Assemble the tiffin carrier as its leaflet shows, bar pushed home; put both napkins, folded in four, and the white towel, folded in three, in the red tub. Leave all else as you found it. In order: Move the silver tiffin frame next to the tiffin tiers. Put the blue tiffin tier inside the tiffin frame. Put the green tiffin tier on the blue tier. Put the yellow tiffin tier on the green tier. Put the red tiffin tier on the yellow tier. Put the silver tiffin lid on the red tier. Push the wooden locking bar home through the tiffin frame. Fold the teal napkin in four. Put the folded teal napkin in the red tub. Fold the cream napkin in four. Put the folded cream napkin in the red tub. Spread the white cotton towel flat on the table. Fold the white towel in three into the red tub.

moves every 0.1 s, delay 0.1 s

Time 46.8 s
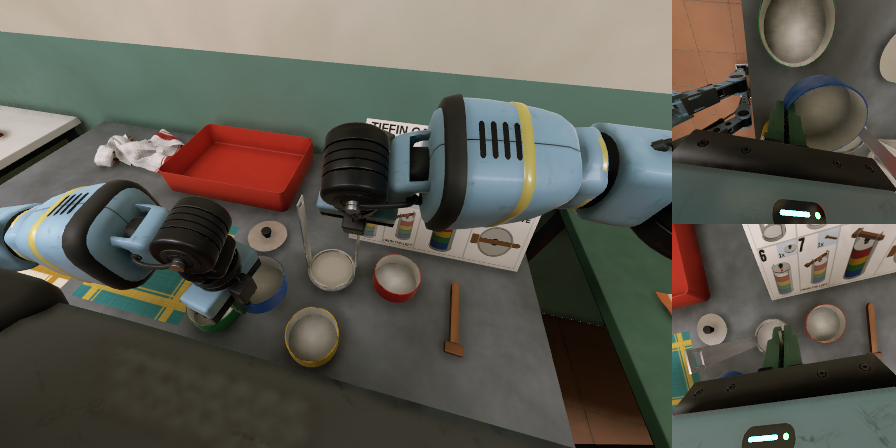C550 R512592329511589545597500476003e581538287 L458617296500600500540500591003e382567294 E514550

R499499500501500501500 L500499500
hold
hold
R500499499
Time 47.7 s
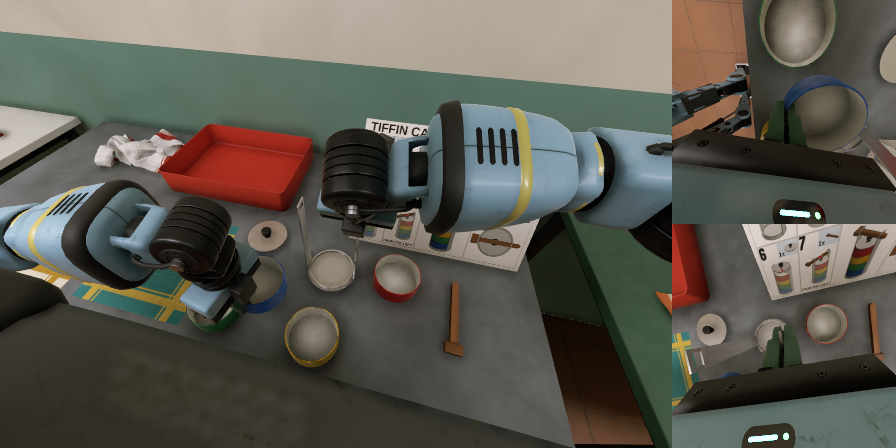C550 R512594329511588546597500476003e581539287 L458617296500600500540500592003e382567294 E514550

R500506499
R500505500
R500503500
R499501500
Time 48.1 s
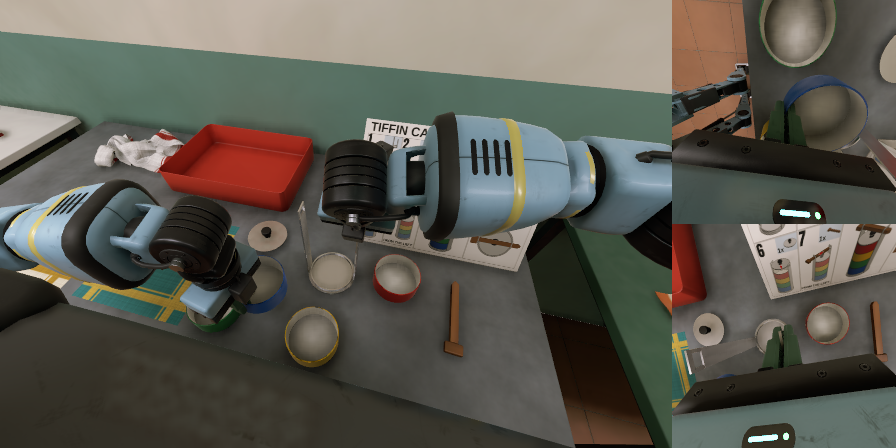C550 R512597329511588546597500476003e581540287 L458617296500600500540500592003e382567294 E514550

hold
hold
hold
R500500500499500500532
hold
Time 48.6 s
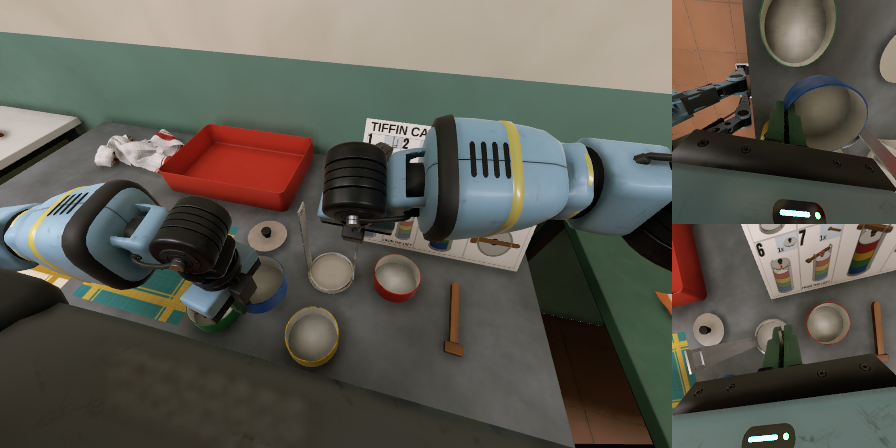C550 R512597329511588546597500476003e581540288 L458617296500600500540500592003e381567294 E514550

R501499499
R501499499500500500500
hold
hold
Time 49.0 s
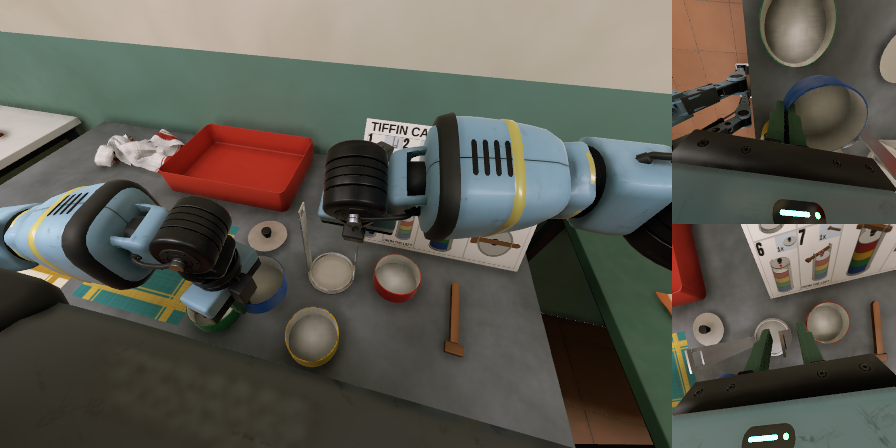C550 R512597329511588545597500476035e581540287 L458617296500600500540500592003e382567294 E514550

R500496499
R499490498
R499481496
R499474494e500482498
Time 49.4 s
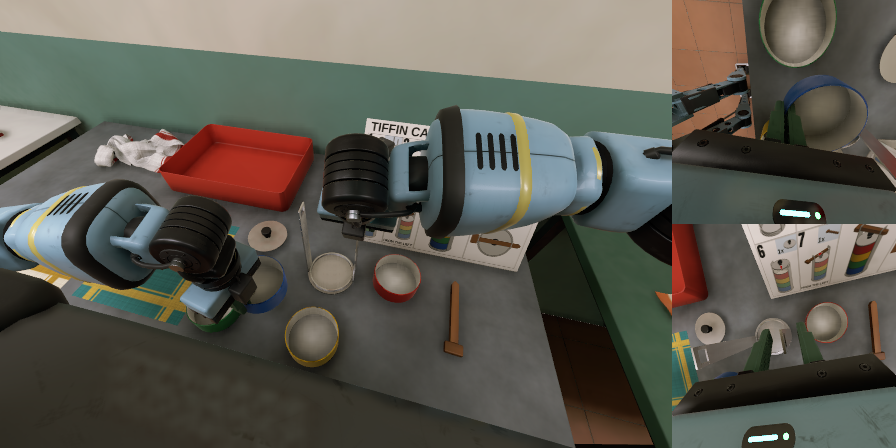C550 R512594328511588545597500476035e581539287 L458617296500600500540500592003e382567294 E514550

R503471493500499499500
R507474491499497499503
R511483491496492498500
R514491492494487496500
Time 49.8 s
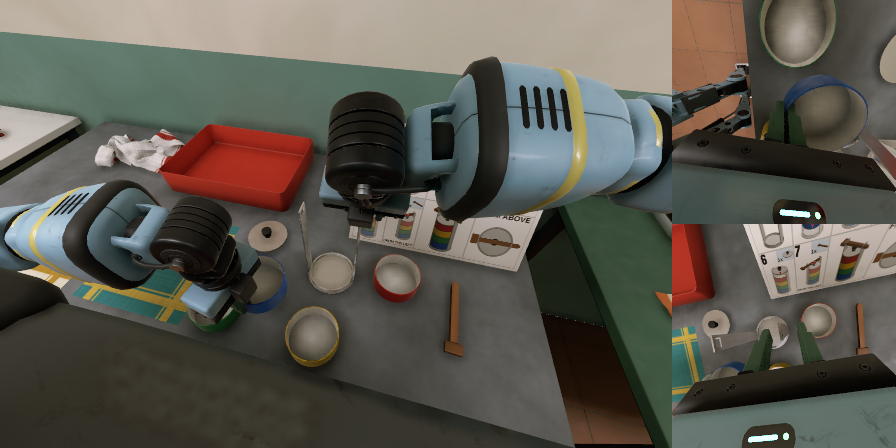C550 R515582325510589544598498482038e585531285 L458618296500600500540500592003e382567294 E514550

R517497492493484496500
R519500492493483496500
R521501492493484496500
R522501491493484496503
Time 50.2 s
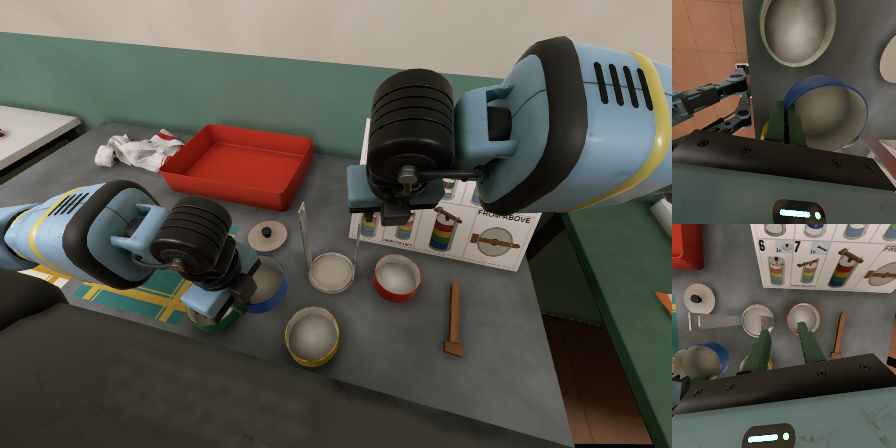C550 R523581321506593537599491507038e594531282 L458618296500600500540500592003e382567294 E514550

R521502491493484496500
R521502491493484495500
R521501491493484495500
R522501492493483496503
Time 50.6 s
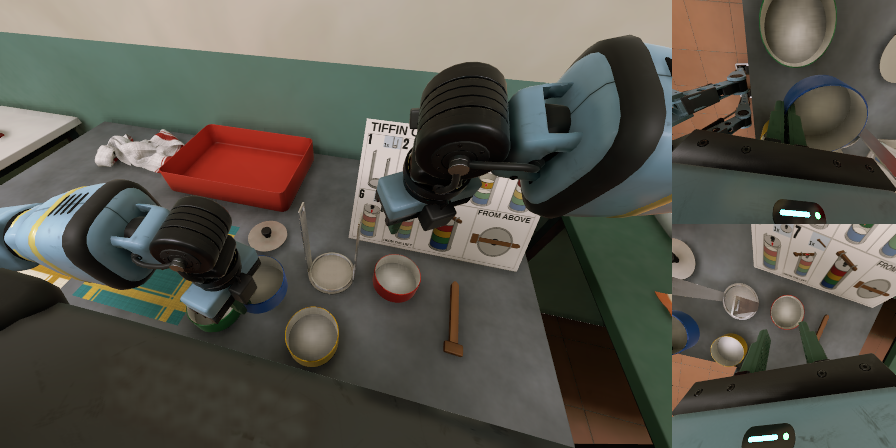C550 R531582318504595529595487529041e601532279 L458618296500600500540500592003e382567294 E514550

R522503492493483496500
R521504491493484496500
R519504492494484496500
R517504493495483497500
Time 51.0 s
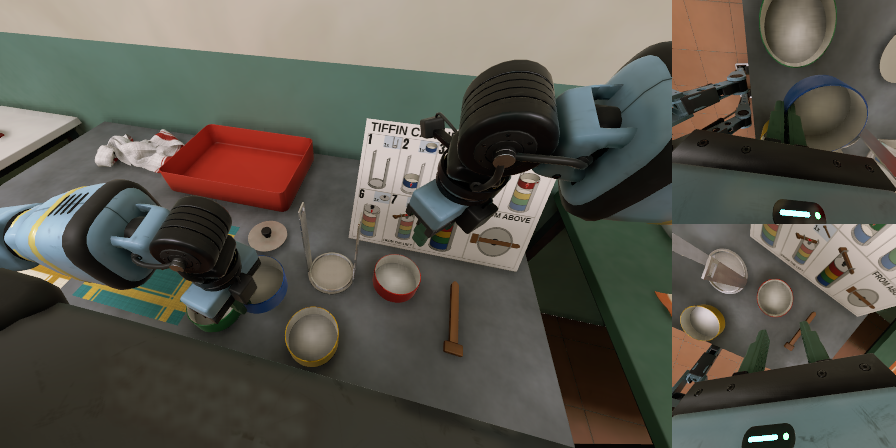C550 R540583314504598521584486553044e608533274 L458618296500600500540500592003e382567294 E514550

R515505494496483498500
R513505494496482499500e511502491
R512506494496482499500e511502491
R512506494497482499500
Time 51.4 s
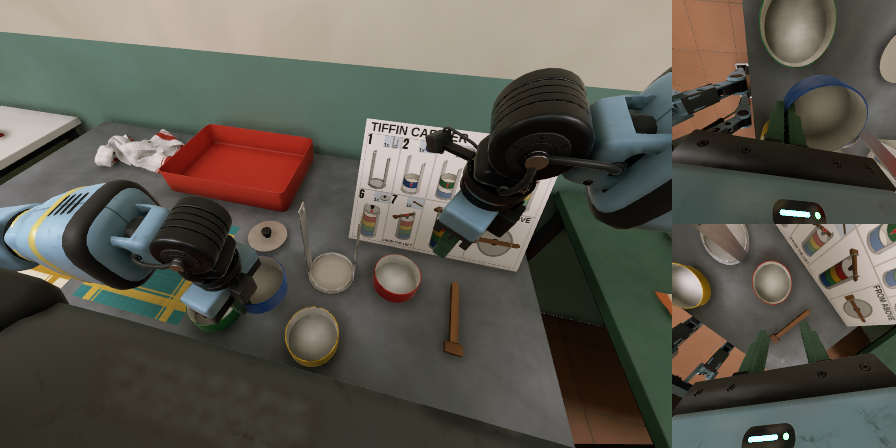C550 R546585312502599516566487574044e614534270 L458617296500600500540500592003e382567294 E514550

R512507494496482499500
R512507495496483499500
R513507495497482499500
R513507494497482499500 L500500500
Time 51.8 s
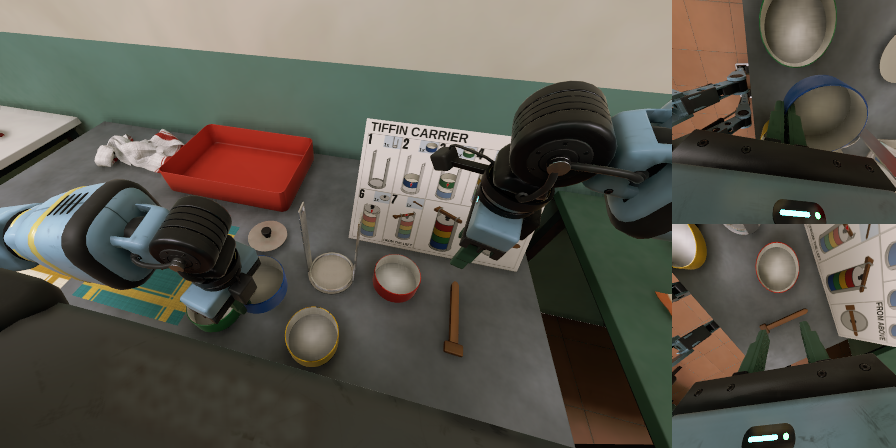C550 R552588309500599511544491589044e618536266 L458617296500600500540500592003e382567294 E514550

R512508494496482499500
R512508494496483499500
R512507495497483499500
R513507495497482499500
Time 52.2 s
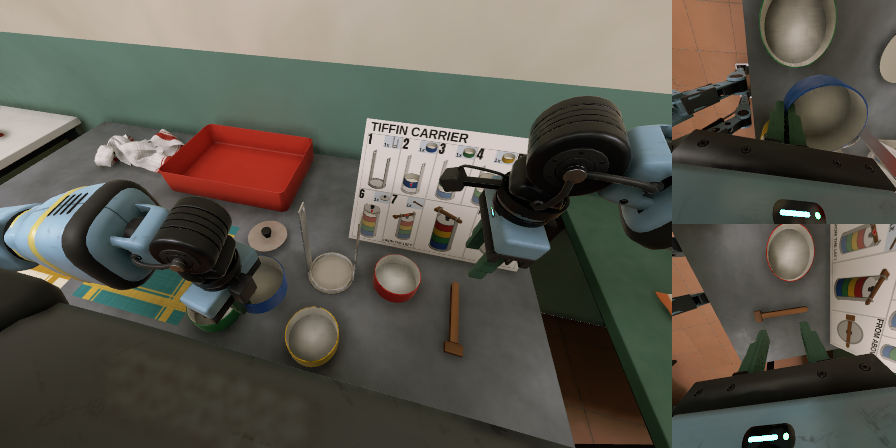C550 R558592306499600505515495599044e623540262 L458617296500600500540500592003e382567294 E514550

R512507494496482499500
R511507495497484499500
R508505497498488500500
R506503498498493500500e502498497
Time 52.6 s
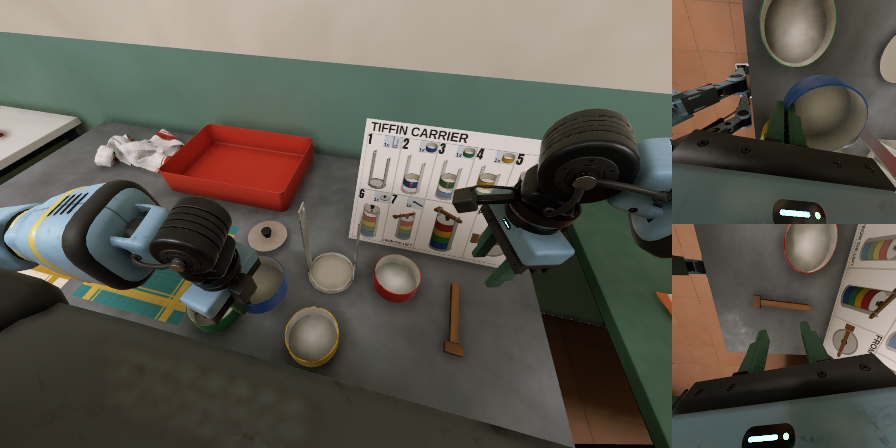C550 R562595304500600501492499600044e625541259 L458617296500600500540500592003e382567294 E514550

R503501499499497500500
hold
hold
hold
L505500500
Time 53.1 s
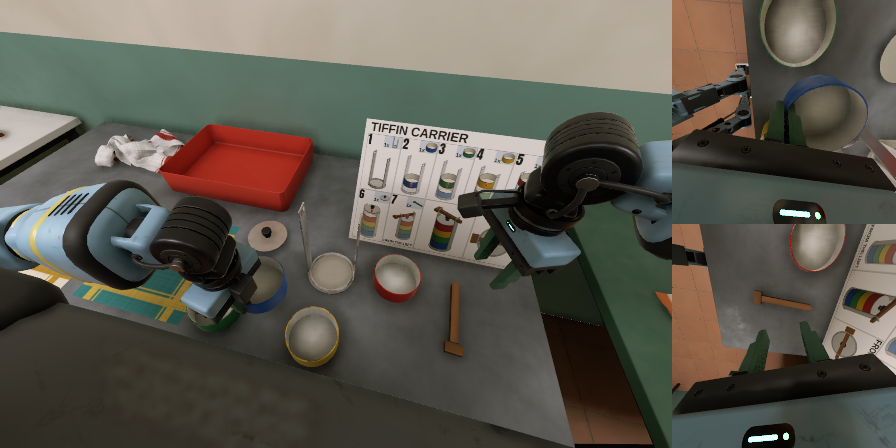C550 R563595304500600500489500599044e625541259 L458618296500600500540500592003e382567294 E514550

L511501499
L521502498e521506516
L529503497
L533503497
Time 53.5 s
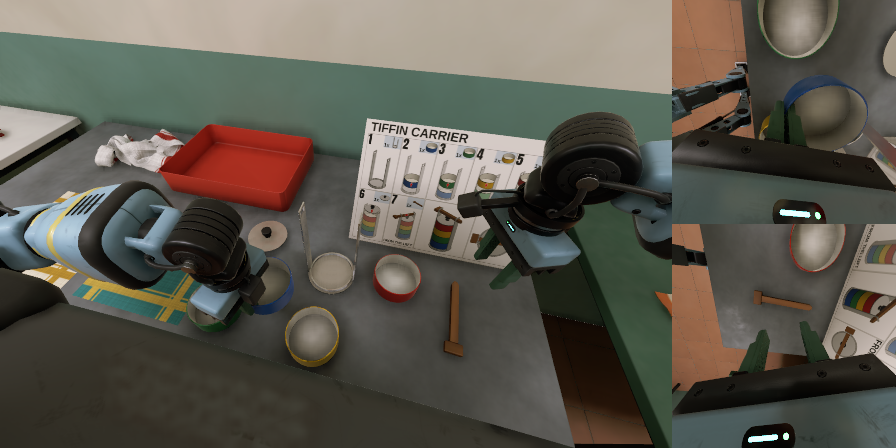C550 R563595304500600500489500599044e625541259 L463618296500600500540500592003e387569298 E514550

L534503497
L534504500
L531506504
L524507508
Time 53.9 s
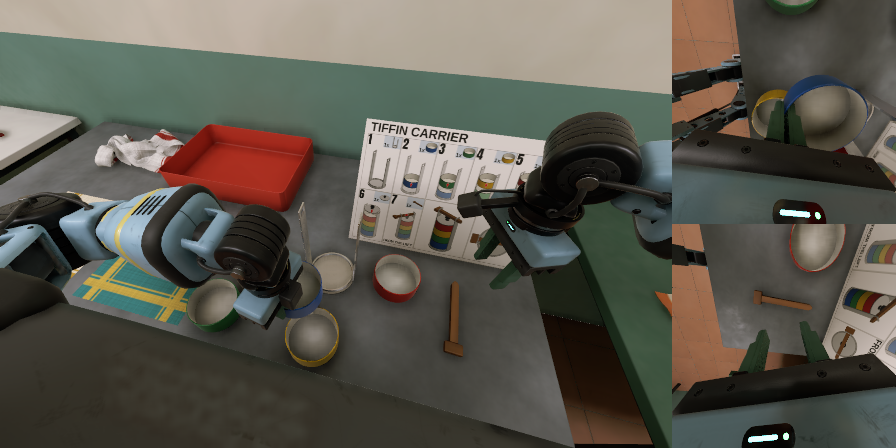C550 R563595304500600500489500599044e625541259 L479620295500600500540500592003e406575307 E514550

L517507510
L513507512
L511507513
L510507514
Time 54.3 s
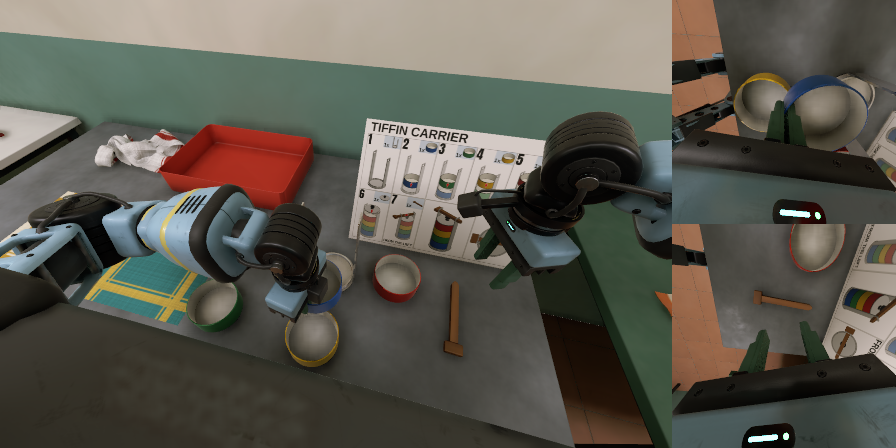C550 R563595304500600500489500599044e625541259 L486623299500600500540500592003e410577308 E514550

L510507513
L507505510
L505503506
hold
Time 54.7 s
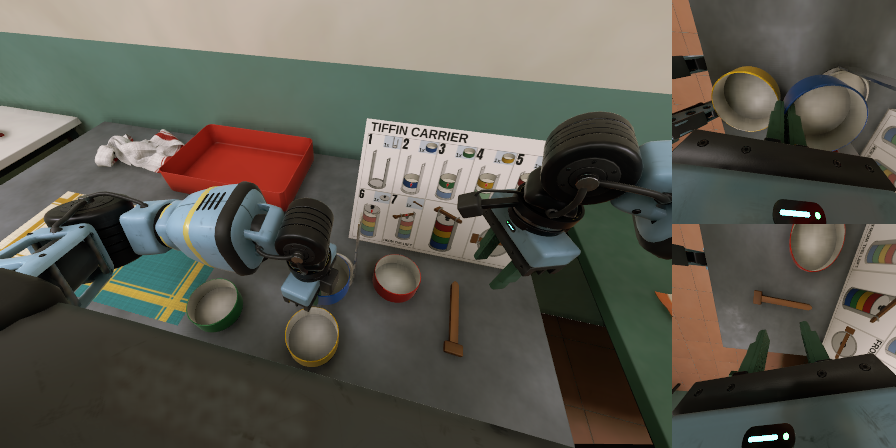C550 R563595304500600500489500599044e625541259 L490626305500600500540500592003e414578309 E514550

hold
hold
L500501503
L500502505
L500504509
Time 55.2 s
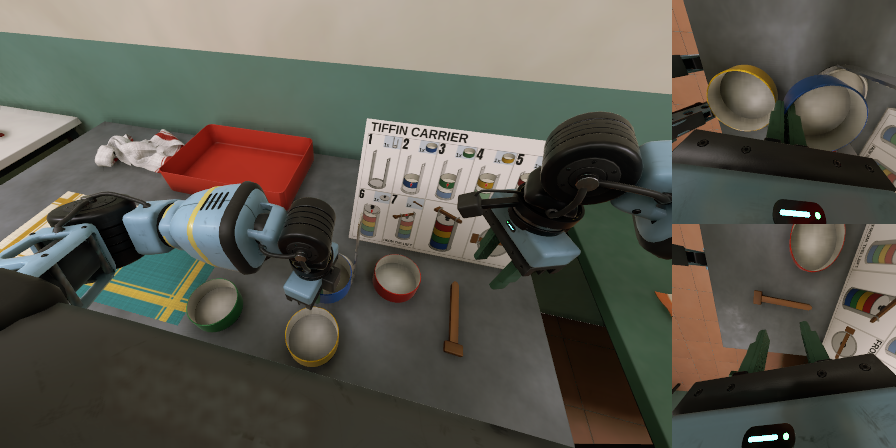C550 R563595304500600500489500599044e625541259 L491627306500600500540500592003e414578309 E514550

L501505511
L502506512
L503505512
L503505512
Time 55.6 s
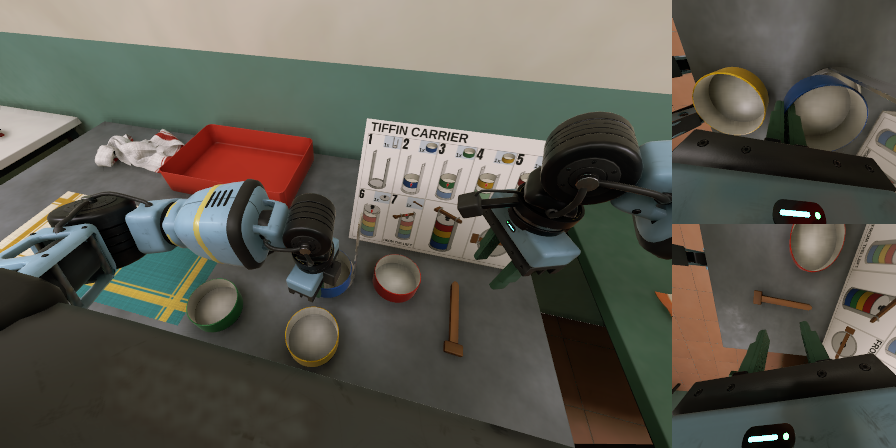C550 R563595304500600500489500599044e625541259 L491629311500600500540500592003e415578309 E514550

L503504511
L503504510
L502504510
L502503508
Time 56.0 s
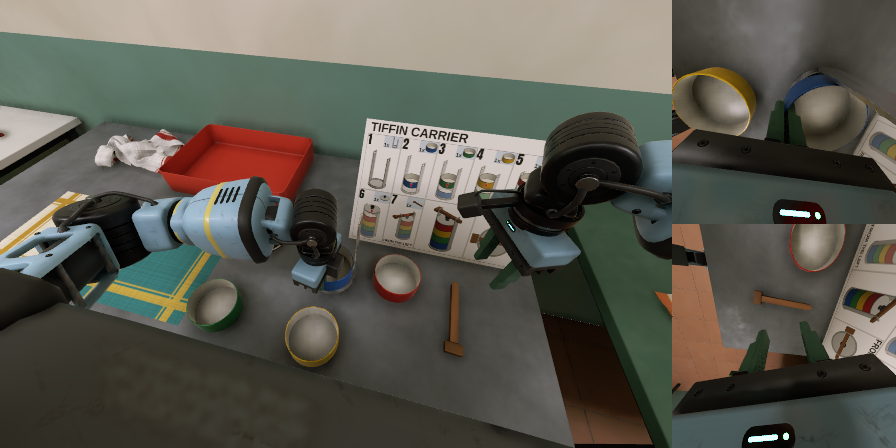C550 R563595304500600500489500599044e625541259 L492631315500600500540500592003e416578310 E514550

L501502505
hold
hold
hold
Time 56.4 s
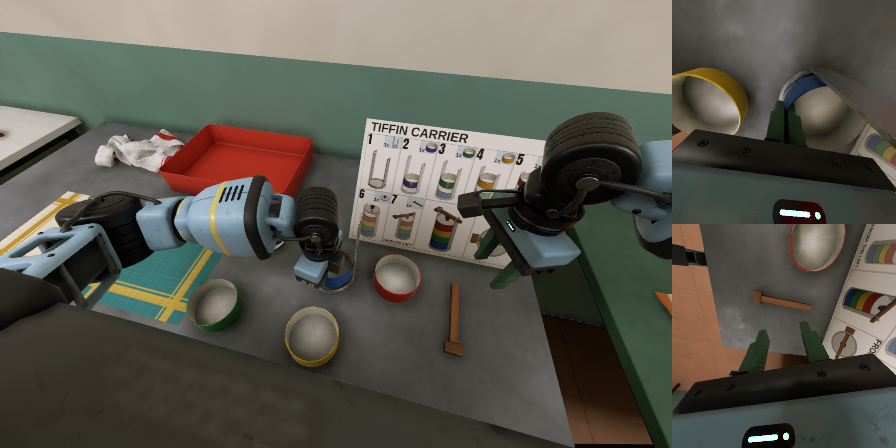C550 R563595304500600500489500599044e625541259 L493632317500600500540500592003e416578310 E514550

L500500500
L500501500
L500503500
L500504500
L501505500
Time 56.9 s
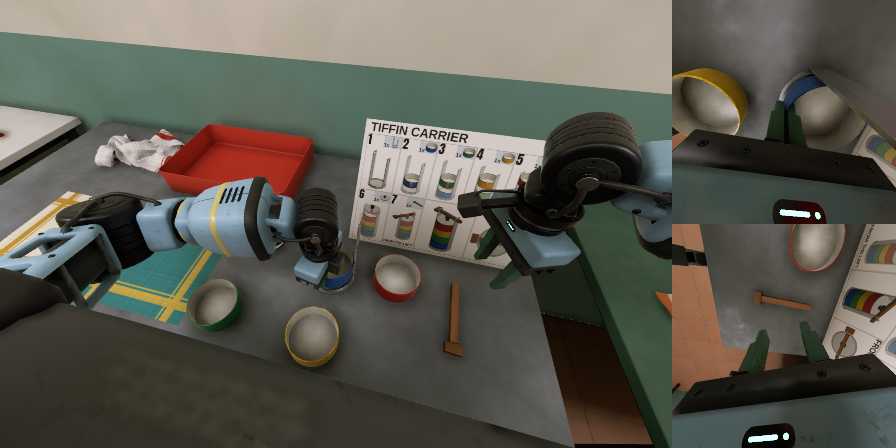C550 R563595304500600500489500599044e625541259 L493633317500600500540500592003e416579310 E514550

L501505500
L500504500
L500504500
L499503500
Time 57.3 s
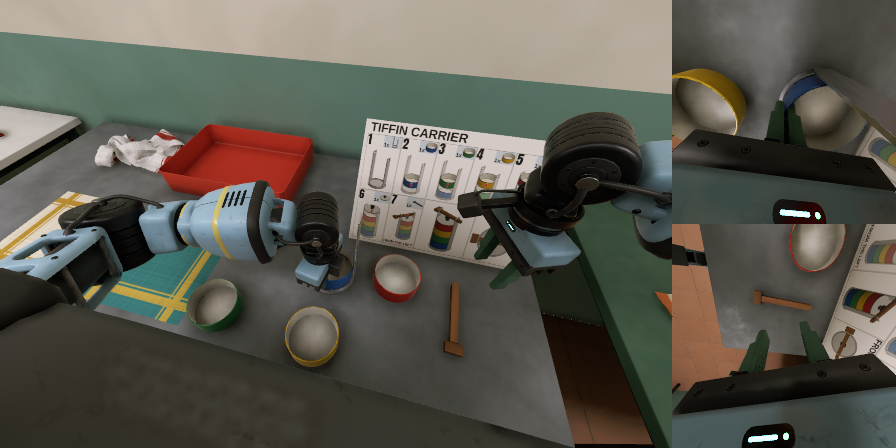C550 R563595304500600500489500599044e625541259 L493635317500600500540500592003e416579309 E514550

L500502500
L500501500
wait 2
L500501500500500500525
L500500500
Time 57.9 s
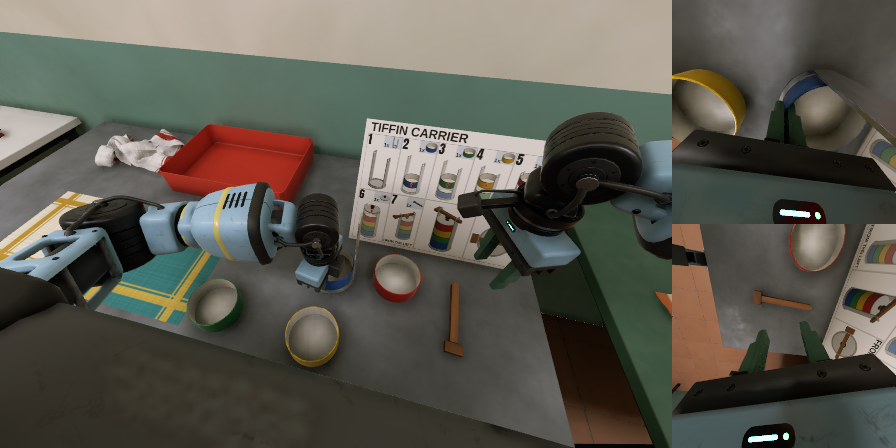C550 R563595304500600500489500599044e625541259 L493636317500600500540500592003e416580309 E514550

hold
hold
hold
L500496500
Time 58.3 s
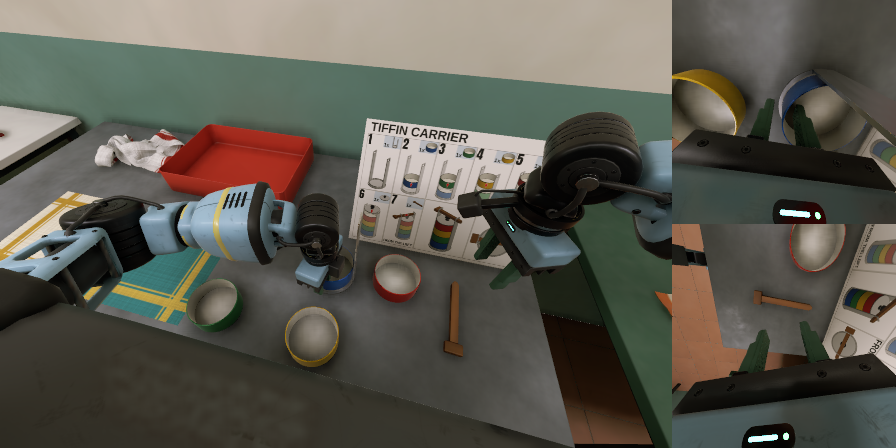C550 R563595304500600500489500599044e625541259 L493636317500600500540500592028e416580309 E514550

L500491500
L500484500
L500478499
L499475496
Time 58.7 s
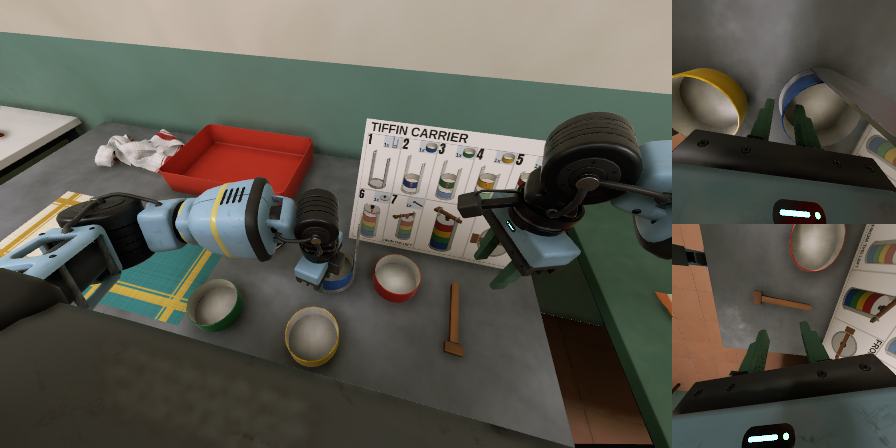C550 R563595304500600500489500599044e625541259 L493631317500600500540500592028e416577310 E514550

L496476490500500500507
L490482477
L484489466500500500510
L476494464
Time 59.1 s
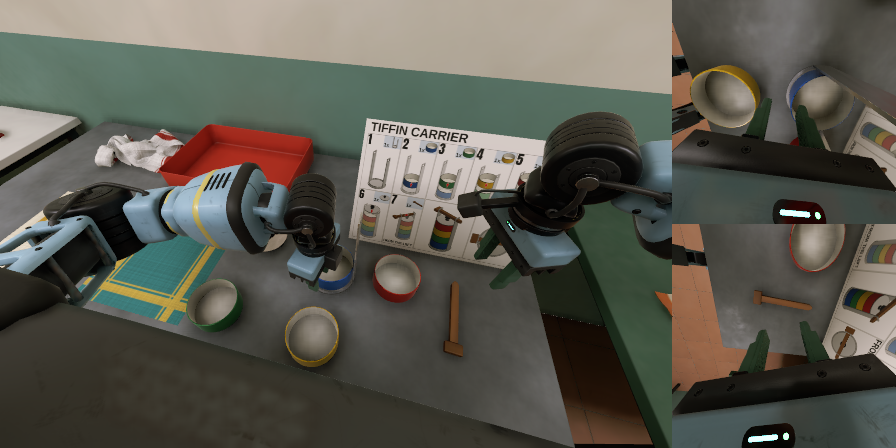C550 R563595304499600500489500599044e625541259 L490622310500600501540499592040e412575310 E514550

L470497468
L463499477
L458500486
L455501492e453486477
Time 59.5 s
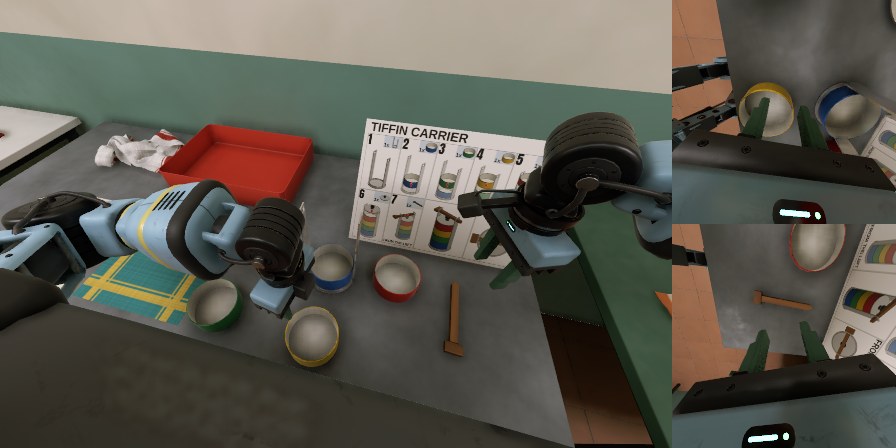C550 R563595304499600500489500599044e625541259 L478620299500600501540499592040e402575306 E514550

L455501495e453482474
L454501496
L456502497499500500500
L472501499
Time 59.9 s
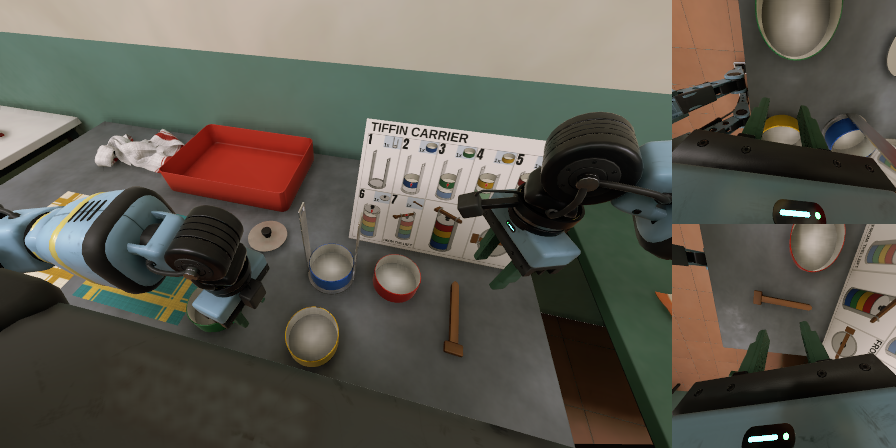C550 R563595304499600500489500599044e625541259 L459621296500600501540499592040e382568294 E514550

L490500500
L499500501
hold
hold
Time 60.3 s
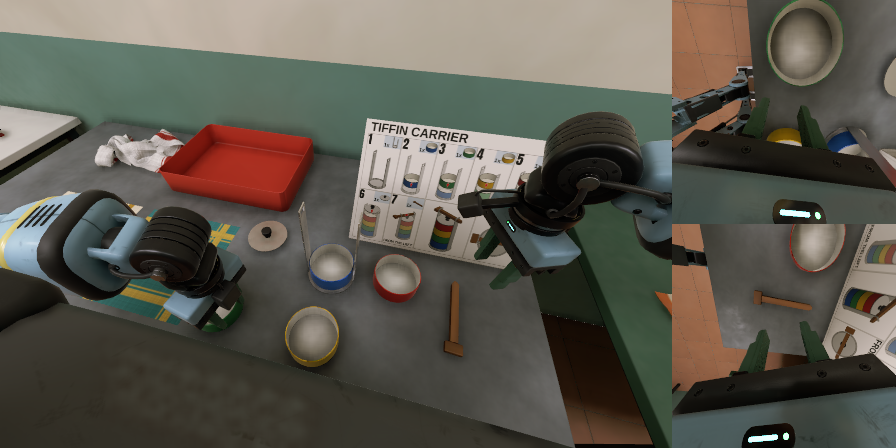C550 R563595304500600500489500599044e625541259 L451621295501600500540500592040e375564287 E514550

hold
L498500501500502501500
L495501502500506501500
L491501504500511500500
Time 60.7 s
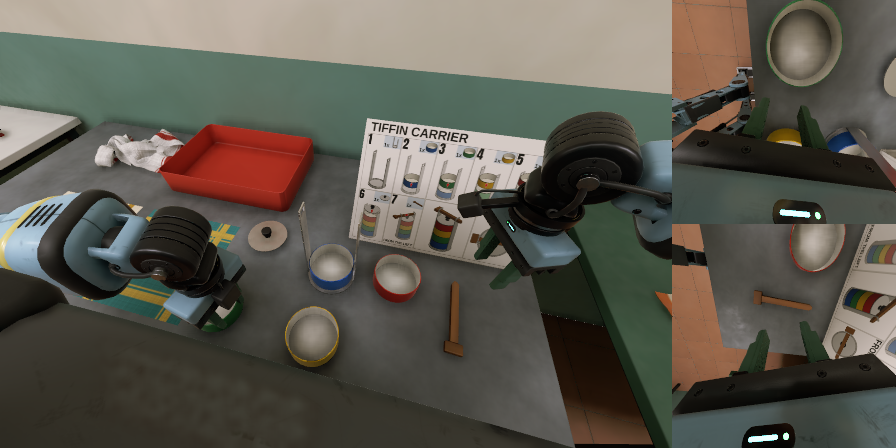C550 R563595304500600500489500599044e625541259 L451621295500600500541500591040e375564288 E514550

L488500506500515500500
L485500507500517500500
L485500507499518500500
L484500507499518500500
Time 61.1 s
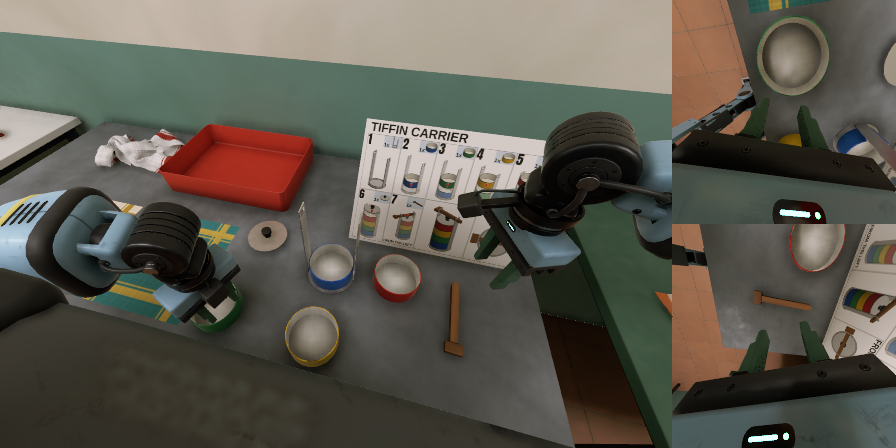C550 R563595304500600500489500599044e625541259 L445621298500600500562500579040e370560282 E514550

L485501507500518500500
L485501506500518500500
L484501505500518501500
L481502505500518501500
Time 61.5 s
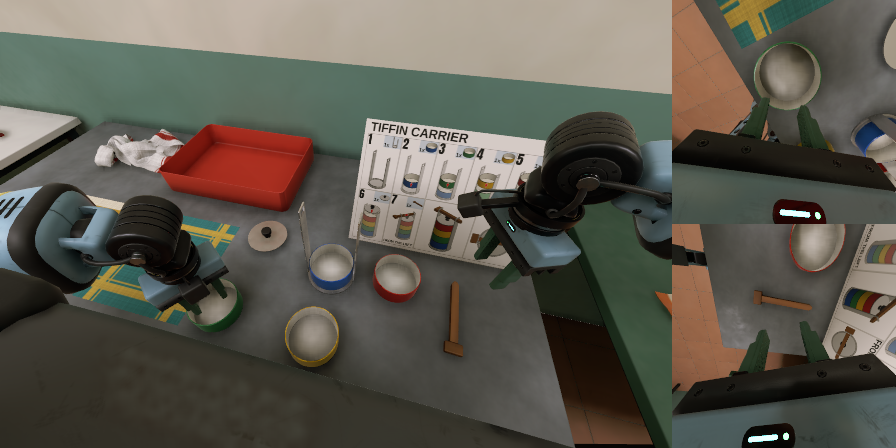C550 R563595304500600500489500599044e625541259 L439621301500600500581500559040e366557277 E514550

L478503504500519500500
L476504502500519500500
L476505501500518500500
L479508501500516500500
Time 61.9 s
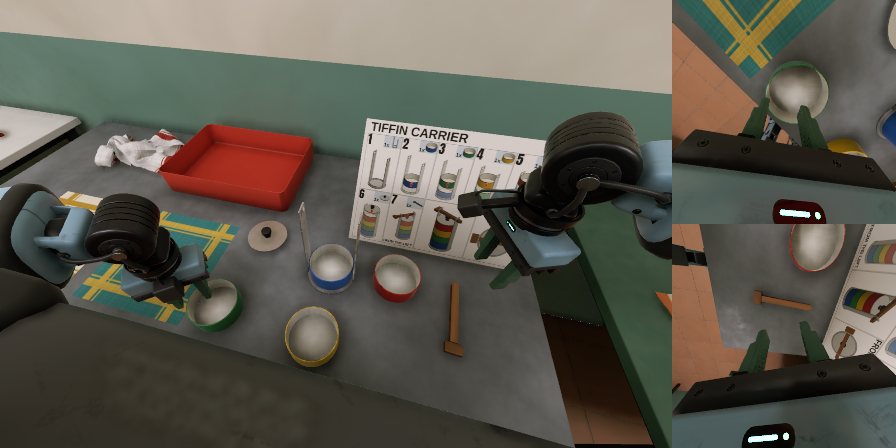C550 R563595304500600500489500599044e625541259 L431623302500600500593500538040e362553271 E514550

L484512500500513500500
L490517500500508500500
L495520500
L498521500
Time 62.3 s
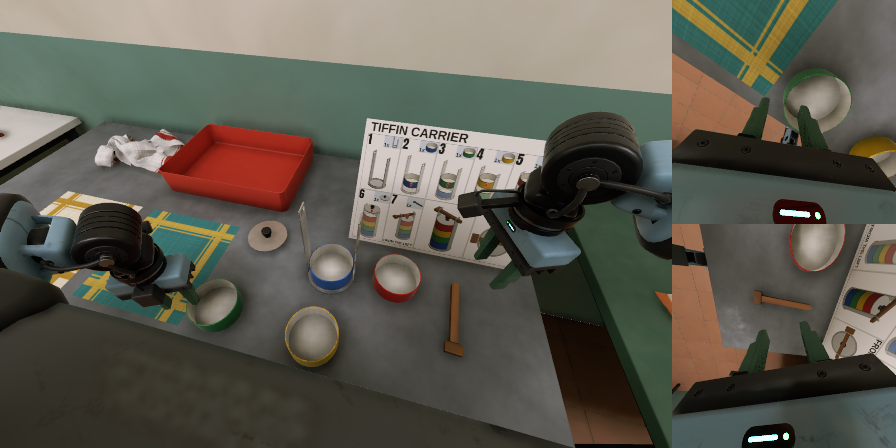C550 R563595304500600500489500599044e625541259 L424628302500600500598500520040e360551266 E514550

L500519500
L501514500
L500509500
L500505500
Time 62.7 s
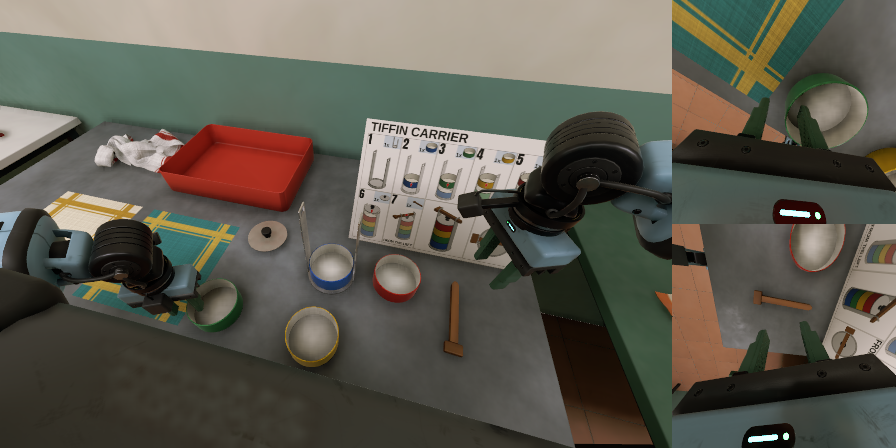C550 R563595304500600500489500599044e625541259 L423636302500600500598500519040e361553267 E514550

hold
hold
hold
L501499500500500500490
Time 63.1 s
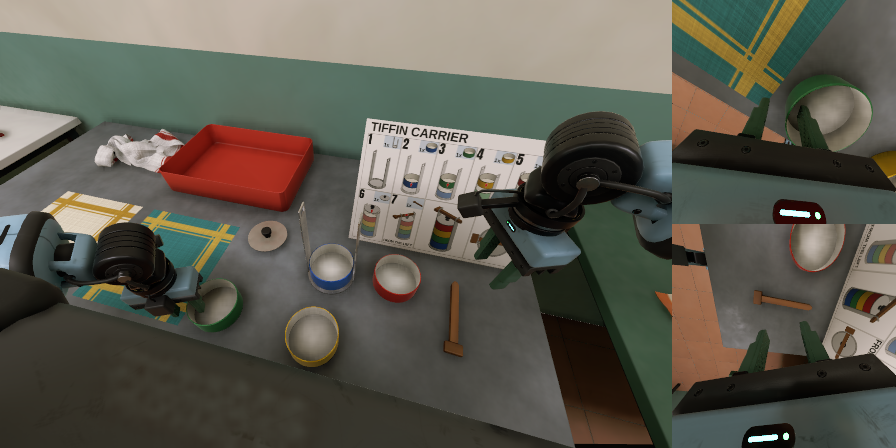C550 R563595304500600500489500599044e625541259 L423637302500600500598500519040e361554267 E514550

L502500501500500500475
L502500501
L502500501
hold
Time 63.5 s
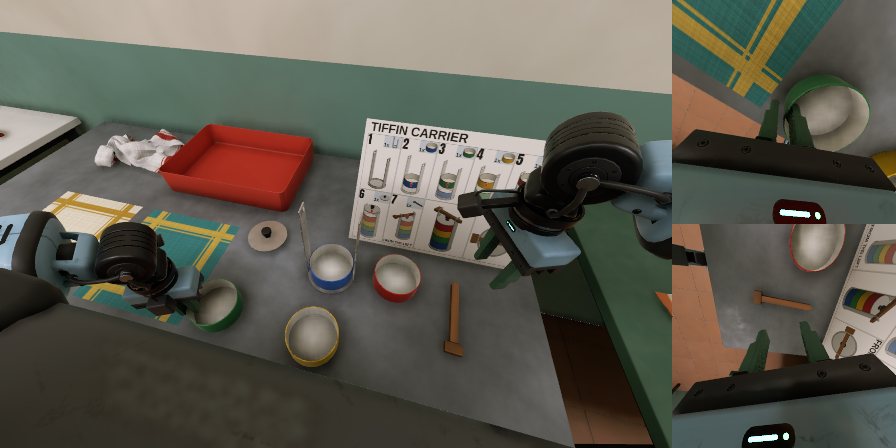C550 R563595304500600500489500599044e625541259 L424637303500600500598500520015e361554268 E514550

hold
L500500500500500500485
hold
hold
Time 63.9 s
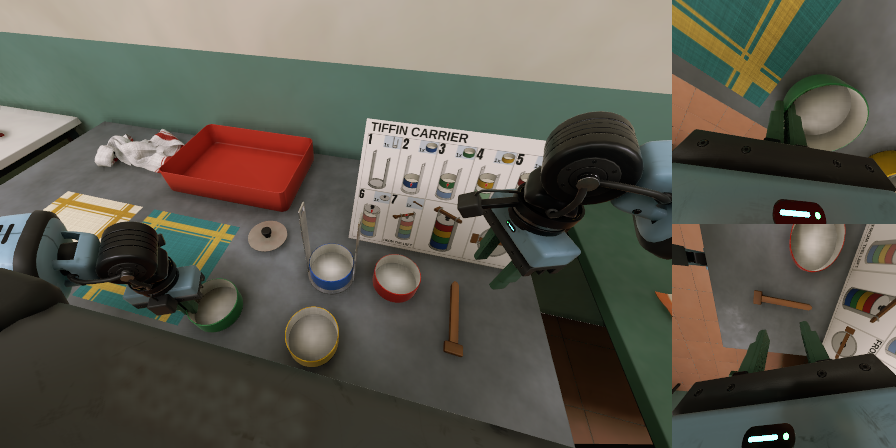C550 R563595304500600500489500599044e625541259 L424637303500600500598500520003e361554268 E514550

hold
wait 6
L500495500
L500490501
L500481502
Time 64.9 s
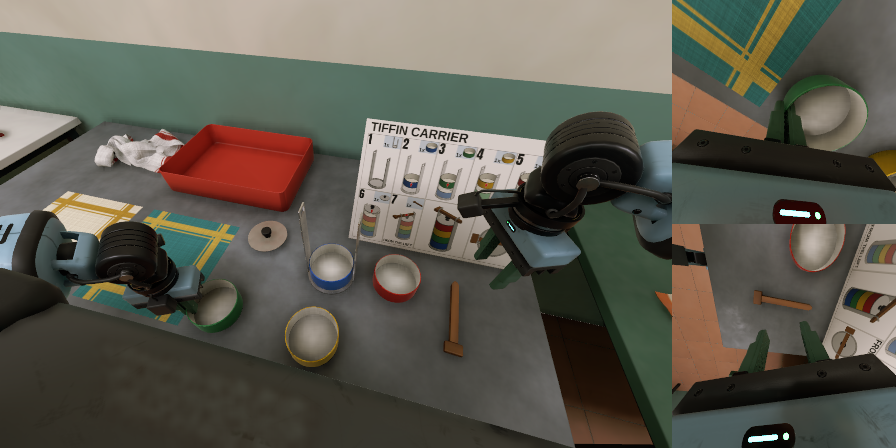C550 R563595304500600500489500599044e625541259 L424636303500600500598500520003e361554268 E514550

L502474502500499500500
L507472503500498500500
L512475502500495500500
L517482502500490500500
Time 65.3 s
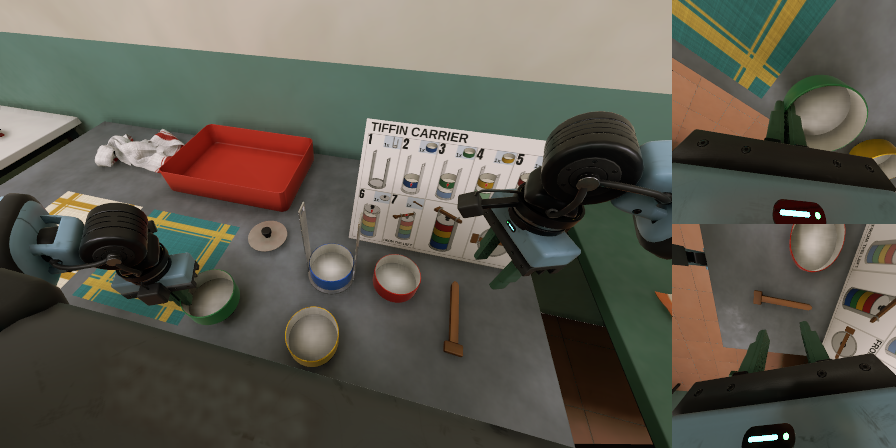C550 R563595304500600500489500599044e625541259 L425626304500600500598500521003e361552267 E514550

L522489501500485500500
L526494501500483500500e513509524
L528496500500482499500
L529496500500482499500
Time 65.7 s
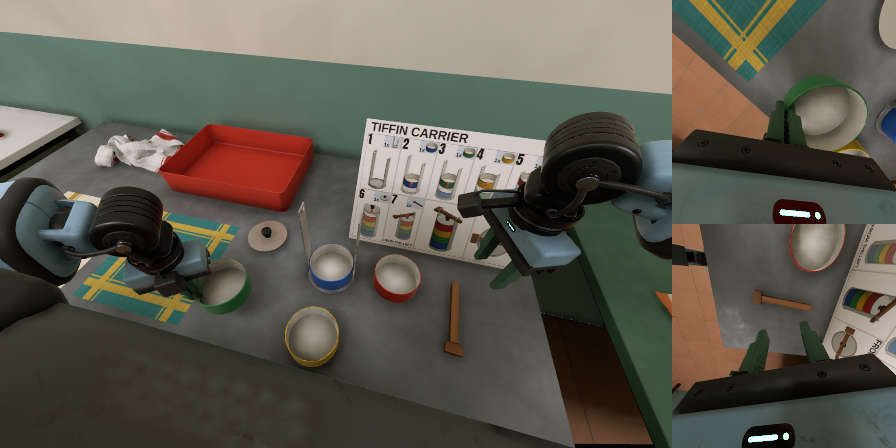C550 R563595304500600500489500599044e625541259 L436621304499600500590501543003e366556278 E514550

L529497500500482499500
L529497499501482499500
L529498498501483500500
L532498496500484500500
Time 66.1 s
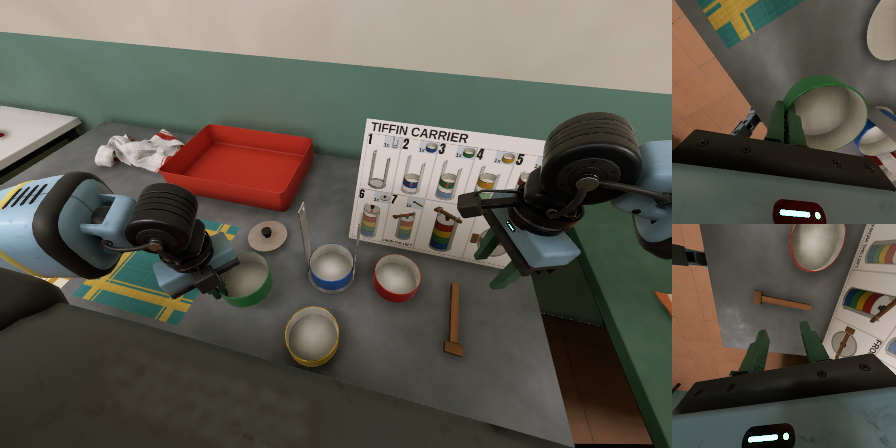C550 R563595304500600500489500599044e625541259 L447620304500600500578500563003e372560285 E514550

L536498495500484499500
L540499492500485499500
L541499489500486500500
L542500487500486500500e544515526
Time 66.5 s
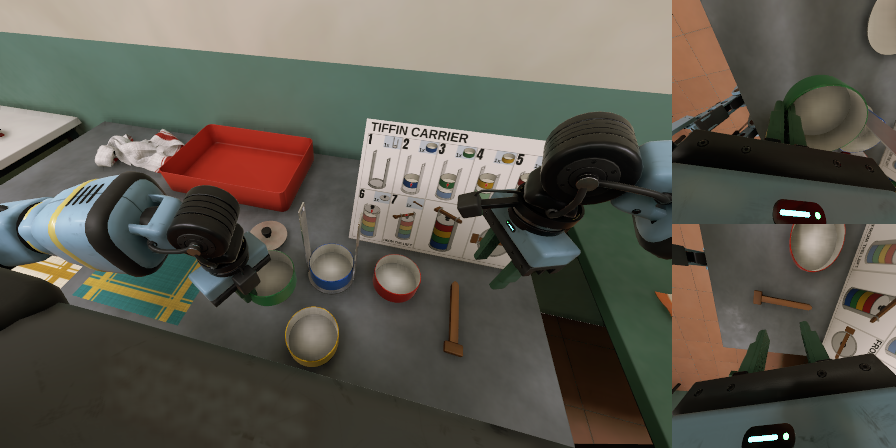C550 R563595304500600500489500599044e625541259 L462619302500600500561500579003e385568297 E514550

L542500489501487499500
L538500495501489499500
L533501502500491499500
L525502509500494500500
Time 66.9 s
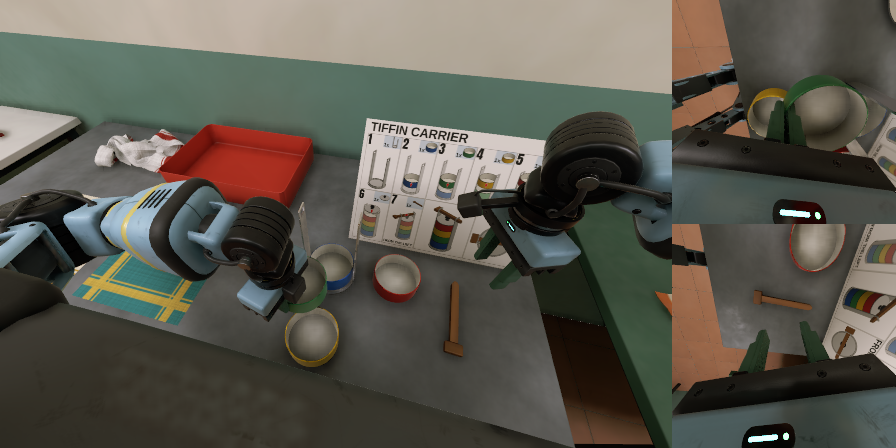C550 R563595304500600500489500599044e625541259 L481619298500600500543500590003e407575308 E514550

L517502513
L513502515
L511502515
L508502512
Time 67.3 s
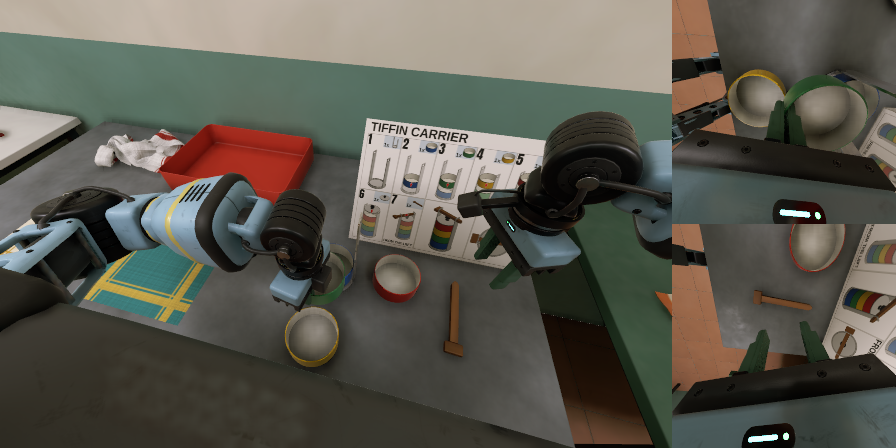C550 R563595304500600500489500599044e625541259 L488620303500600500540500592003e412575310 E514550

L505501508
hold
hold
L500500500
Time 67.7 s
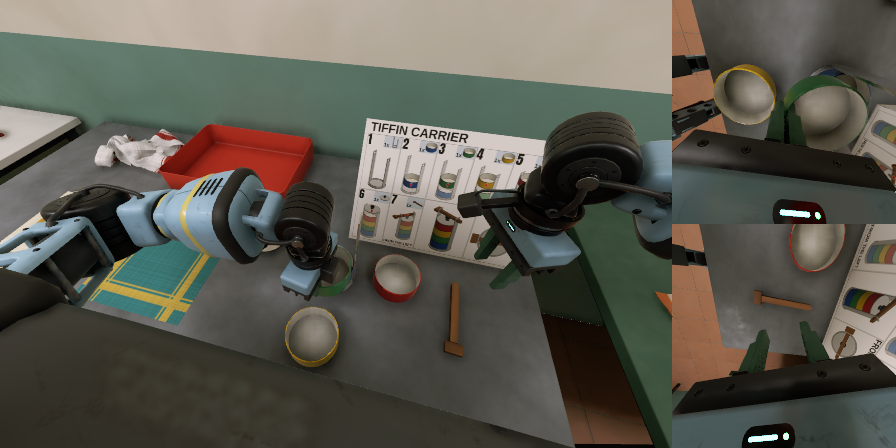C550 R563595304500600500489500599044e625541259 L490621306500600500540500592003e414575310 E514550

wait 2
L500500501
L501500504
L502500507
L503501509
